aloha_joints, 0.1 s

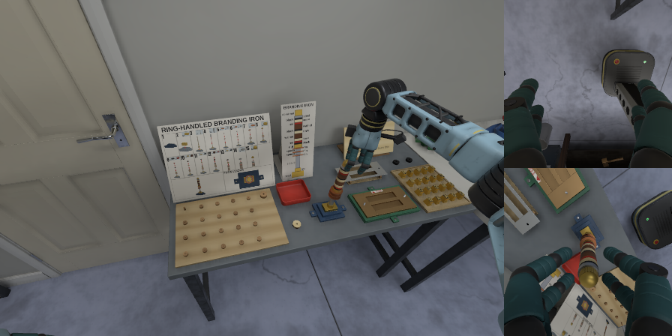R joints 76 53 -74 63 80 -90 -140, 557 -424 1044, -1 0 -100, -85 53 1, 35, tips 19 -26 131, 19 26 131, -19 26 131, -19 -26 131. L joints 85 114 -106 143 -105 76 -59, 251 370 1009, 0 0 -100, 0 -100 0, 112, tips 19 66 131, 19 -66 131, -19 -66 131, -19 66 131. Torso joints 821. Base. Head -12 45. Camera 132 -17 1523, 69 -15 -71, -21 -98 0
[1.484, 1.989, -1.845, 2.504, -1.837, 1.334, -1.030, 1.00, 0.019, 0.066, 0.131, 0.019, -0.066, 0.131, -0.019, -0.066, 0.131, -0.019, 0.066, 0.131, 1.319, 0.930, -1.290, 1.094, 1.403, -1.575, -2.444, 0.32, 0.019, -0.026, 0.131, 0.019, 0.026, 0.131, -0.019, 0.026, 0.131, -0.019, -0.026, 0.131, 0.821, 0.000, 0.000, 0.000, -0.208, 0.784]

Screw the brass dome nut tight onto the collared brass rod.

[1.484, 1.990, -1.845, 2.504, -1.838, 1.334, -1.030, 1.00, 0.019, 0.066, 0.131, 0.019, -0.066, 0.131, -0.019, -0.066, 0.131, -0.019, 0.066, 0.131, 1.328, 0.910, -1.294, 1.055, 1.400, -1.575, -2.717, 0.32, 0.019, -0.026, 0.131, 0.019, 0.026, 0.131, -0.019, 0.026, 0.131, -0.019, -0.026, 0.132, 0.821, 0.000, 0.000, 0.000, -0.207, 0.784]
